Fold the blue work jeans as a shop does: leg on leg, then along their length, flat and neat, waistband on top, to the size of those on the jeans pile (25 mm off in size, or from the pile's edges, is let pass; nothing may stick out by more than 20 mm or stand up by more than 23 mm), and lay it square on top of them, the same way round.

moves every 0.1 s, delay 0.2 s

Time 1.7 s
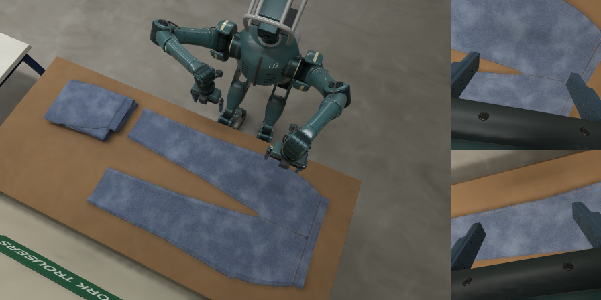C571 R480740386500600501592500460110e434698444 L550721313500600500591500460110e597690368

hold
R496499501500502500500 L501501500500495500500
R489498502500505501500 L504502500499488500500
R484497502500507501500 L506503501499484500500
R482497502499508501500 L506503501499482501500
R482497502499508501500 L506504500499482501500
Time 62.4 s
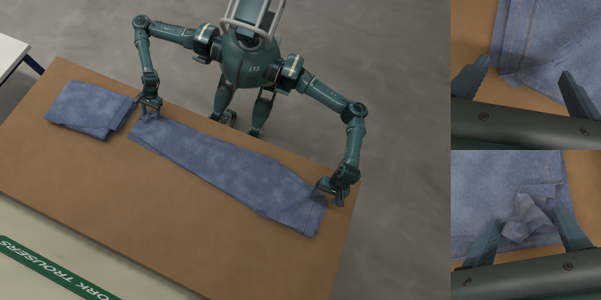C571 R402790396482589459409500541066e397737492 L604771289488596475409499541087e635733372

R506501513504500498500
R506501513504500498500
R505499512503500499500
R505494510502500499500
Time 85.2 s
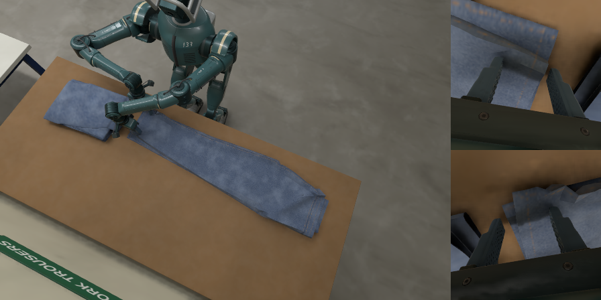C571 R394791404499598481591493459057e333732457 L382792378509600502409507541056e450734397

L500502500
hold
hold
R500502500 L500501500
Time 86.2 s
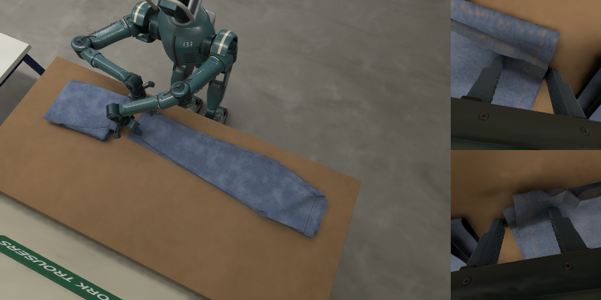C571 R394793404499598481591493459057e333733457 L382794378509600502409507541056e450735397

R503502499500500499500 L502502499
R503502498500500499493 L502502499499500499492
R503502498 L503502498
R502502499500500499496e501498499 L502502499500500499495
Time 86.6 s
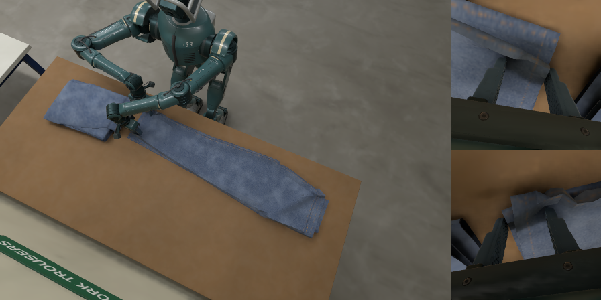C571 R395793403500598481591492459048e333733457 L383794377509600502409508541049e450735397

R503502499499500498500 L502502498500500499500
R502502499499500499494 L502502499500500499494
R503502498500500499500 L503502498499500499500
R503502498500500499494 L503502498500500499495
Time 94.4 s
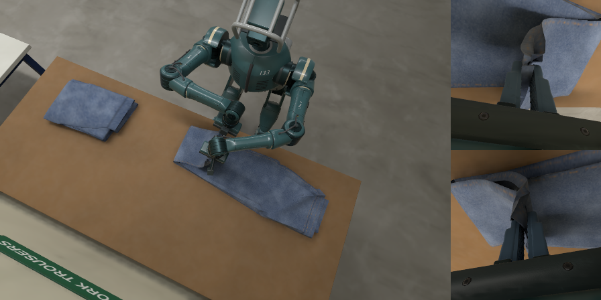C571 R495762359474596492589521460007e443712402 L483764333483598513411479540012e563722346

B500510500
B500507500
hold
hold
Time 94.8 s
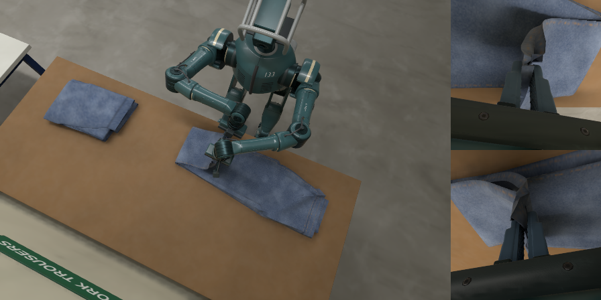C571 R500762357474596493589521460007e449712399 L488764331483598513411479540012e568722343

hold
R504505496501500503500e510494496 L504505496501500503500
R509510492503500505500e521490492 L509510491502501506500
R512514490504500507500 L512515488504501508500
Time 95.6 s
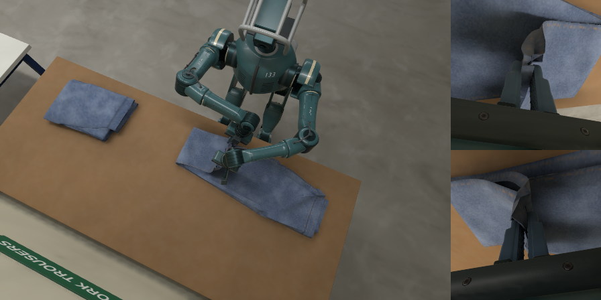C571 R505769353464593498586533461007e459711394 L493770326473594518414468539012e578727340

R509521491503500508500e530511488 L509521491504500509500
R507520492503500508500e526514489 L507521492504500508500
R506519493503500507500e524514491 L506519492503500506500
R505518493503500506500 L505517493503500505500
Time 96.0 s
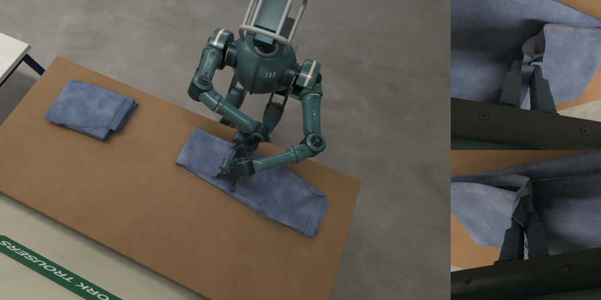C571 R509777349452588503581545463007e473712389 L497779322461589523419455537012e587736338

R503514494502500504500 L503514494502500505500
R501508496 L501508496
hold
L500500500
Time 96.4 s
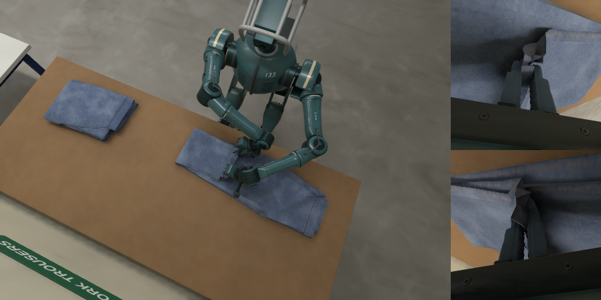C571 R511784346446584506577553465007e482718386 L499786320454585526423447535012e592742338

L500500500
hold
R500501500 L502500499
R501502500 L505501498
L507502497
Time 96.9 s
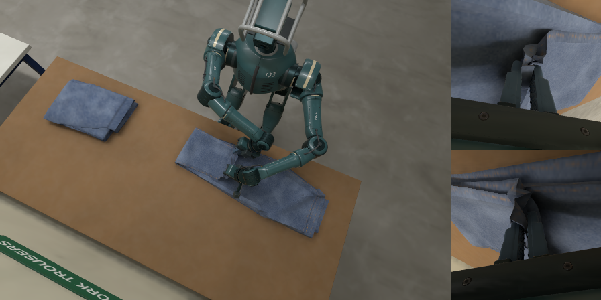C571 R511784346446584505578552465007e482719386 L499786320454585526423447535012e592743338

R502502500 L507502497
R503501499500500499515 L507501497500500498511
R505500498498500495500 L507500497498500495500
R507499497496500491523 L506499496496500491523
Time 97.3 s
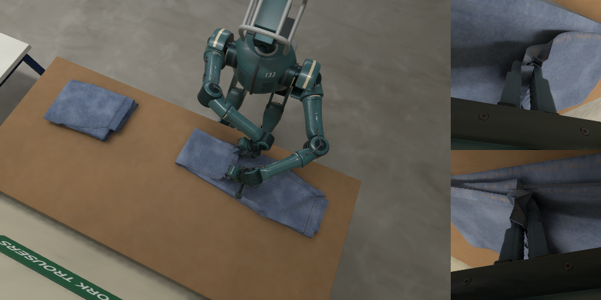C571 R511785346446584505578552465007e483719386 L501786319454585526423447535012e594743338

R507499496494500489500 L506499497494500488500
R508500496494500488520 L507499497494500487520
R509500496494500487500 L508499497494500487500
R509500496494500487520 L508500496494499487520
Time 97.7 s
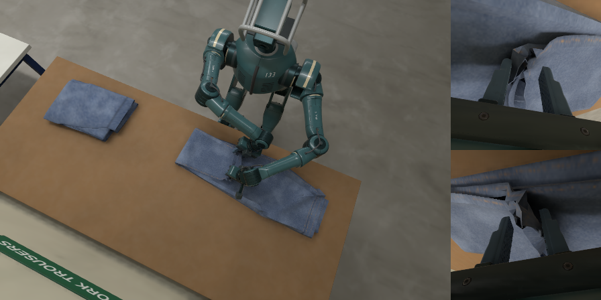C571 R514785345455589501583542462036e479718387 L504786317464591522417458538037e592740338

R509500496494499487500 L507500496494500487500
R508500496494499487520 L507500496494500487520
R508500496495500488500 L507500497494500488500
R507500496495500490515 L507500497495500490514
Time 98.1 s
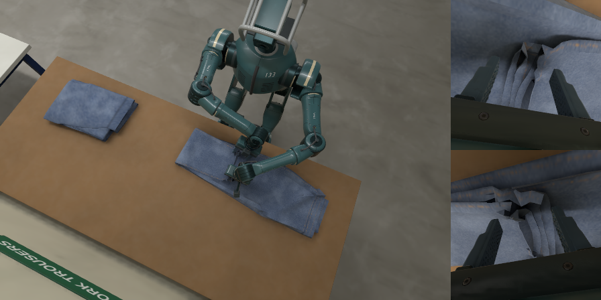C571 R517785343473596493589523460065e471718388 L507786316482597514411478540065e586734338

R506500497496500492500 L506500497496500492500
R504500498498500494500 L504499498497500495500
R502500499499500497500
R501500500
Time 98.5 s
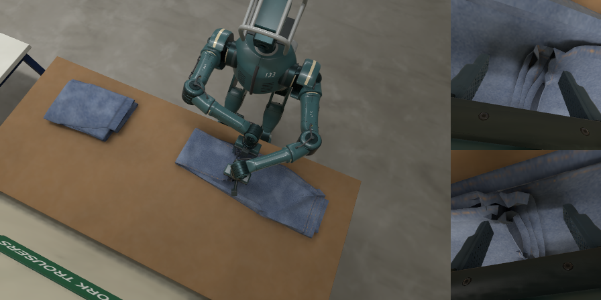C571 R520785342487598486591506459089e465719389 L510786315497600507409494541088e582731339

hold
hold
R494501503499500499500 L493501503500500498500
R489502507499500497500 L487502506499500496500
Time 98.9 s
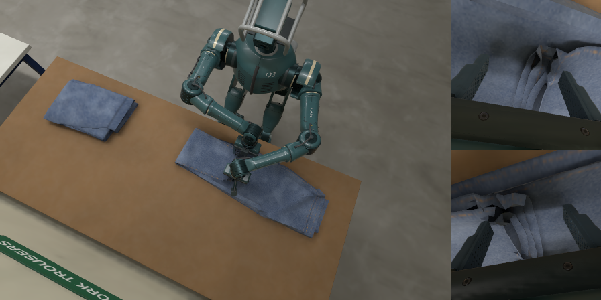C571 R521785342490598485591503459089e464720390 L511786314499600506409497541088e581731339

R486504509499500497500 L483505508
R488507509 L486507507
R494508506 L492508503
R499508503 L498508500
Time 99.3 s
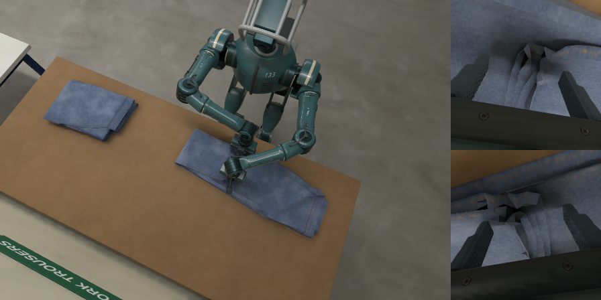C571 R517785344493598484591500459089e458720392 L506787316502600505409500541088e576731340

R506506500 L504506496
R511504498 L509503493
R514501497 L511501492
R514500497 L512501492
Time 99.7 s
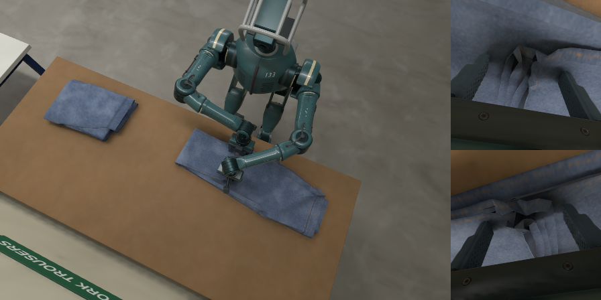C571 R516789345493598484591500459089e457721392 L505790317502600505409500541088e574732340

R514500497 L512501492
R514501496 L512500492
R514501497 L511500492
R513500497 L511500492
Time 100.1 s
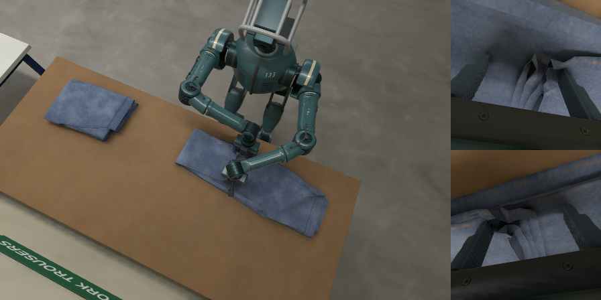C571 R522789344493598484591500459089e462722390 L510790313502600505409500541088e578733339

R514500497 L512500492
R514501496 L512500492
R514501496 L512500492
R513500496 L511501492
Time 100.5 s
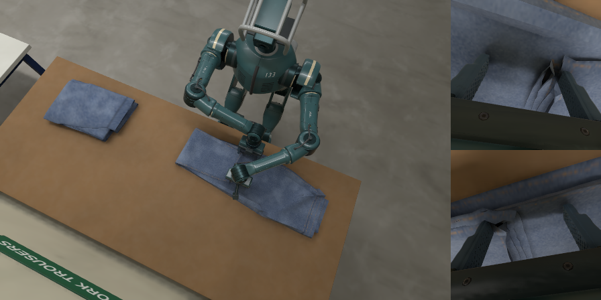C571 R528789343493598484591500459089e467723388 L514790310502600505409500541088e582733338

R513500497 L511501492
R513500497 L511500492
R514500496 L511500492
R513499497 L511499493
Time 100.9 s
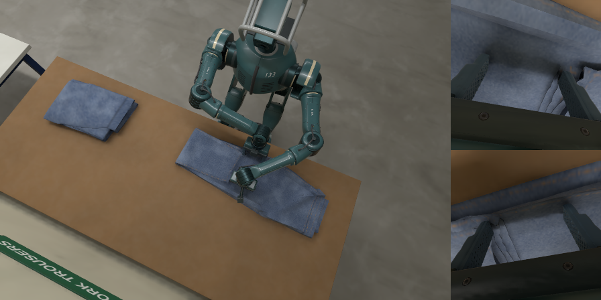C571 R533789342493598484591500459089e473723386 L519791307502600505409500541088e585733338

R510495497 L509495495
R506489498 L505488497
R501480499 L500479499
R498473501 L498472501
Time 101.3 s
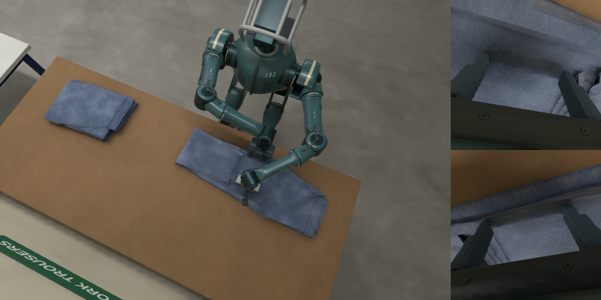C571 R539789340493598484591500459089e478724385 L524790304502600505409500541088e588733338

R495465501 L496466503
R494462502 L495462503
R494463502 L494464503
R495470503 L495470503
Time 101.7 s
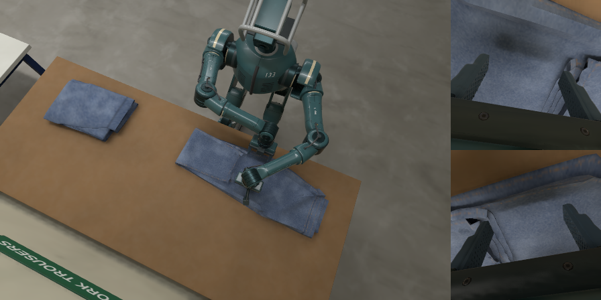C571 R538778340493598484591500459089e477719387 L523779304502600505409500541088e588728338

R497482501 L497482501
hold
hold
hold
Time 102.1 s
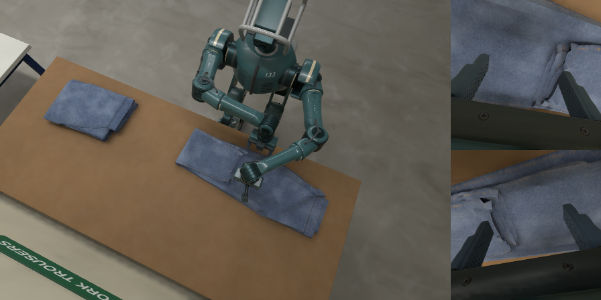C571 R536765341493598484591500459089e476713389 L521766305502600505409500541088e585722340

hold
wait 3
L501500500
hold
hold
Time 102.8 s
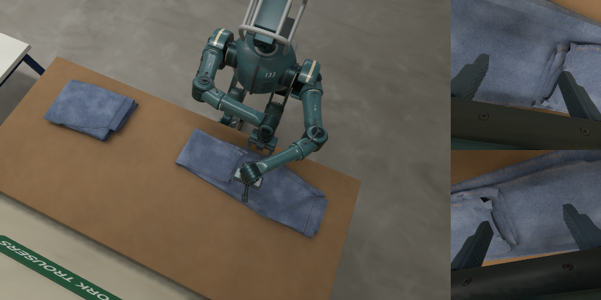C571 R536765341493598484591500459089e476713389 L521767305502600505409500541088e585722340

hold
R494500504500501500500 L505500498499501501497
R488500509500501500497 L509500496498502502496
R484500511501501500500e482494506 L512500495498503502500
R483500511501501500500 L512500496498504502497
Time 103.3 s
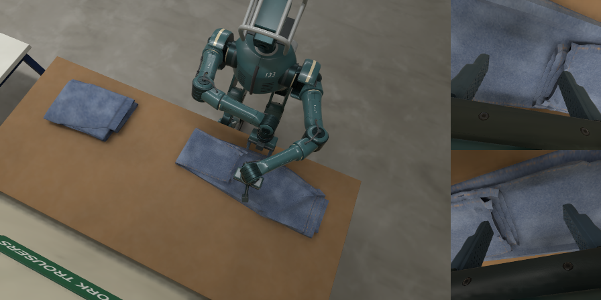C571 R536765342493598484591500459089e475713389 L522767305502600504409500542085e586722340

R482500512501501500500 L512500497498504502500
R481500513501502499500 L512501497498504503497
R479500513 L510500499498504503500
R477500513501501500496 L509500501498504503500
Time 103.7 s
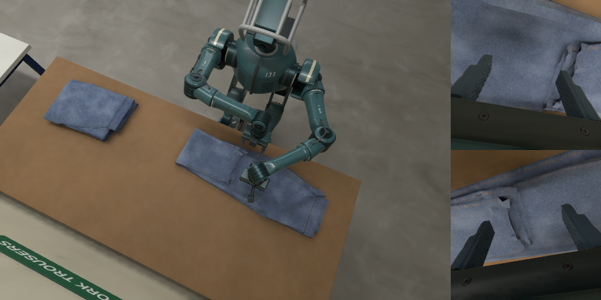C571 R528765346493599485591500458086e467711391 L527767303499600501411499546081e593722339

R475500514502502500500 L506500504497505503500
R473500515502502499497 L504501506497505504495
R471500515501502499500 L502501511497505504500
R470500515501502500500 L501501516496506504500
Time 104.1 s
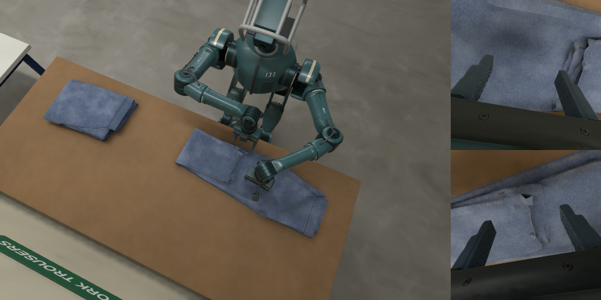C571 R519765352493599486589500455082e456711395 L531767303494600498415496552078e600723339

R469500515502503500500 L501501522496506504500e520497504
R467500515503504499495 L500502525496506504495e519498504
R463501511503505499500 L497502527496507504500
R458502505503506499497 L495502527496507505500
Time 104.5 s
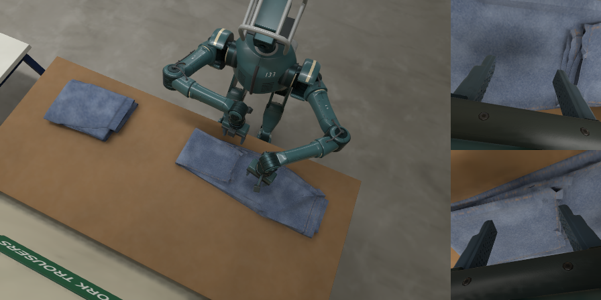C571 R506765358494599488588500452079e444711402 L532767310488599493419495559073e608723340

R454502498504506498500 L494501524497506505500
R452502493504506498500 L492501521497506504496
R455502487504506499500 L489502519498505503500
R460502483504506499495e494503506 L488502519499503502500
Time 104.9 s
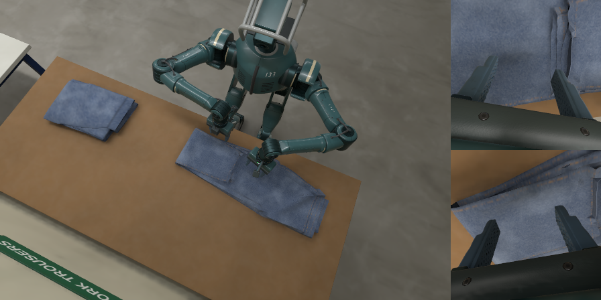C571 R489766360496600493584500446071e433714411 L530768321481597488426493567068e614724342

R469502479504507499500 L487501518499503502500
R478502477503507499500 L486501518498503502500
R485503477504507499500 L485501518498503502500
R488503477504508498496 L484501518498503502497
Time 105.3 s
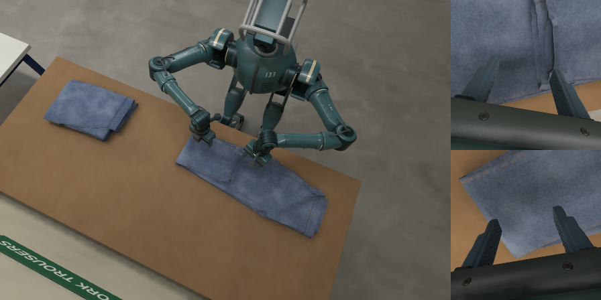C571 R473766353498600499578501438066e430717414 L525768329476596487430493571064e613724341

R490503477504509498500 L483501517498503502500
R492503477504508498500 L482501516499503502500
R493503477504507498500 L482501515499503502500
R494503478503507498497 L483501514499502502500
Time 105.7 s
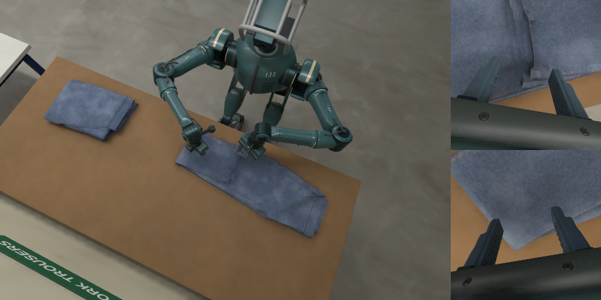C571 R467767343501600506571503429062e435719408 L518769336473595485433493574061e608723340

R496503480503506499500 L483501513499502502500
R497502480503506499500 L483500512499502501497
R498502481503505499500 L484500511498502501500
R498502483502504499500 L485500509498502501500e487496500
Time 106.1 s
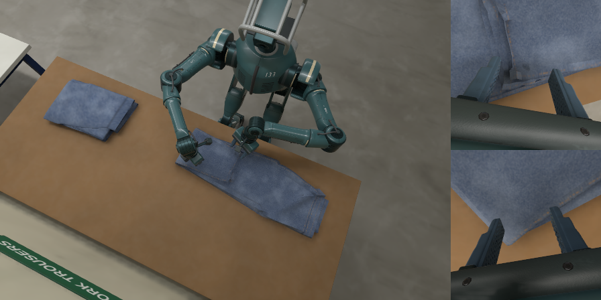C571 R465769334505599511564505423059e443721400 L511769342470594484436492577061e601723339

R499501489501503500500 L486501509499502501500e486495501
L486500508500501501500
L486500508500501502500
L487500506499502502500
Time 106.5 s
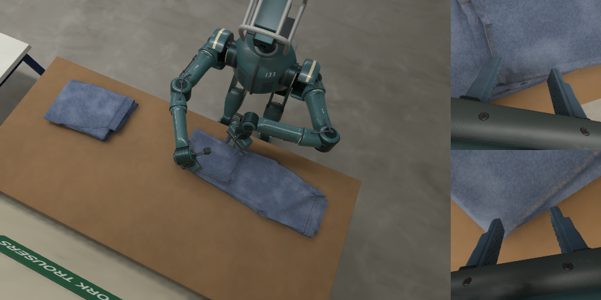C571 R465769327507599514559507420059e452723394 L504769346468593483439493579058e595722339

L488501506
L488500505499501501500
L492500504
hold
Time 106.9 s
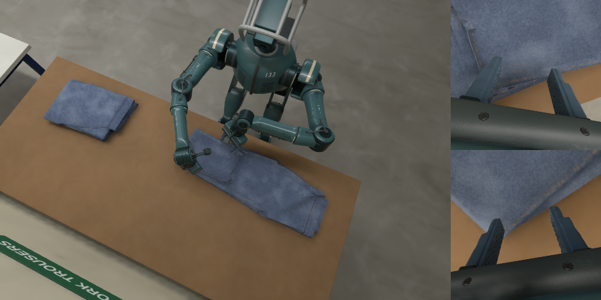C571 R465769327507599514559507419059e453723393 L498769349466593483440493580058e590722339

hold
hold
B500501500
B501504500
B503508500
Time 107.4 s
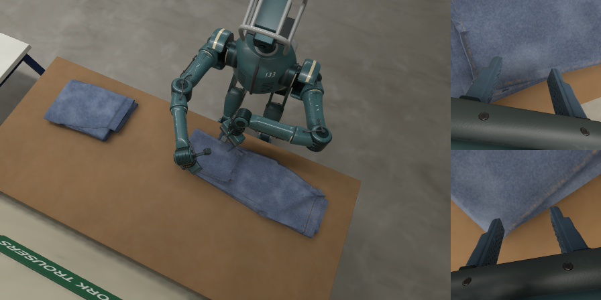C571 R465769327507599514559507419059e453723394 L496769350466592483441493580058e588721339

B504513500
B506517500
B507521500
B508524500
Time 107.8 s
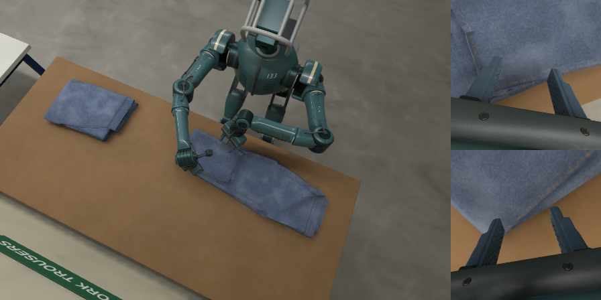C571 R467769325507599514559507419059e455723391 L499769348466592483441493580058e590721337

B509527500
B510530500
B511533500
B511535500
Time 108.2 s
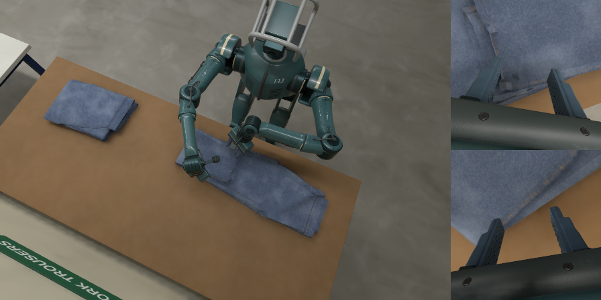C571 R475769318507599514559507419059e463723384 L507769341466592483441493580058e598721330

B512537500
B513538500
B513539500
B513540500
